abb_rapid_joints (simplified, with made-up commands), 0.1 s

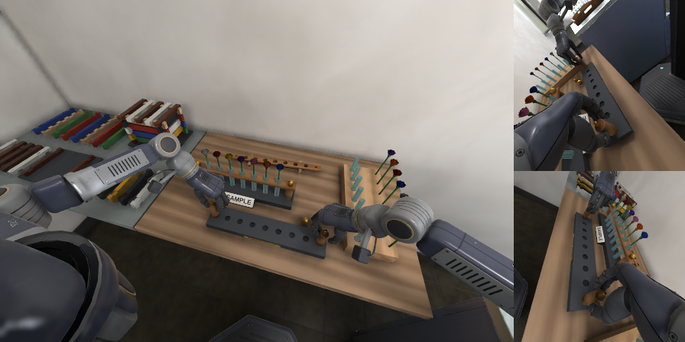R joints 57 70 -99 111 71 -53 -6, 415 -96 82, -1 -1 -100, 49 87 -2, 26, tips 16 26 125, 25 66 126, 6 67 125, -10 43 56, -22 42 51. L joints 70 77 -97 89 113 -73 -78, 418 256 83, 0 0 -100, 1 100 0, 26, tips 16 -26 125, 23 -67 125, 6 -68 126, -10 -43 56, -22 -42 51. Torso joints 550. Base. Camera 110 22 632, 66 19 -73, 27 -96 0
T_ROB_R: MoveAbsJ [57.0,69.8,-99.4,110.8,71.4,-52.8,-6.3], v10, fine, tool0;
T_ROB_R: g_MoveTo 25.9;
T_ROB_R: Set_thumb [15.7,25.8,124.6];
T_ROB_R: Set_index [24.9,66.4,125.9];
T_ROB_R: Set_middle [6.5,67.2,125.4];
T_ROB_R: Set_ring [-10.2,42.9,56.3];
T_ROB_R: Set_little [-21.9,41.5,51.3];
T_ROB_L: MoveAbsJ [70.2,76.6,-97.1,89.0,113.2,-72.5,-78.4], v10, fine, tool0;
T_ROB_L: g_MoveTo 26.2;
T_ROB_L: Set_thumb [15.5,-26.0,125.0];
T_ROB_L: Set_index [23.4,-66.9,125.4];
T_ROB_L: Set_middle [6.1,-67.5,125.5];
T_ROB_L: Set_ring [-10.5,-43.3,55.8];
T_ROB_L: Set_little [-21.8,-42.1,51.3];
Set_torso [550.3];
Set_base [0.0,0.0,0.0];

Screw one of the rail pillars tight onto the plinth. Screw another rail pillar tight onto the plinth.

T_ROB_R: MoveAbsJ [53.5,71.5,-96.6,102.0,92.4,-57.2,-38.9], v400, fine, tool0;
T_ROB_R: g_MoveTo 26.2;
T_ROB_R: Set_thumb [15.5,25.7,124.6];
T_ROB_R: Set_index [24.8,66.7,125.9];
T_ROB_R: Set_middle [6.5,66.3,125.4];
T_ROB_R: Set_ring [-10.4,43.2,56.2];
T_ROB_R: Set_little [-21.2,40.7,51.9];
T_ROB_L: MoveAbsJ [77.3,77.3,-100.0,97.8,107.5,-59.4,-58.8], v400, fine, tool0;
T_ROB_L: g_MoveTo 26.4;
T_ROB_L: Set_thumb [15.7,-26.4,125.0];
T_ROB_L: Set_index [23.5,-67.2,125.5];
T_ROB_L: Set_middle [6.1,-67.4,125.6];
T_ROB_L: Set_ring [-10.5,-41.5,60.7];
T_ROB_L: Set_little [-21.3,-40.4,55.6];
Set_base [0.1,0.1,0.0];
